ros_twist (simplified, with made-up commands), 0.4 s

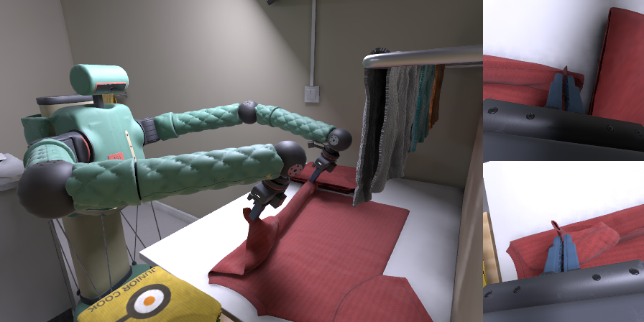R 839 -202 919, -48 14 -86, 29 96 0, 4. L 932 256 870, -48 14 -87, 28 96 0, 6. Base. Camera 1086 -845 1285, -38 88 -29, 92 39 -4

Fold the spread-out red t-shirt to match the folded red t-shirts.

right_twist: {linear: {x: 0.088, y: -0.028, z: -0.132}, angular: {x: 0.00, y: 0.00, z: 0.00}}
right_gripper: {position: 0.000}
left_twist: {linear: {x: 0.034, y: -0.010, z: -0.063}, angular: {x: 0.00, y: 0.00, z: 0.00}}
left_gripper: {position: 0.007}
cmd_vel: {linear: {x: 0.000, y: 0.000}, angular: {z: 0.000}}
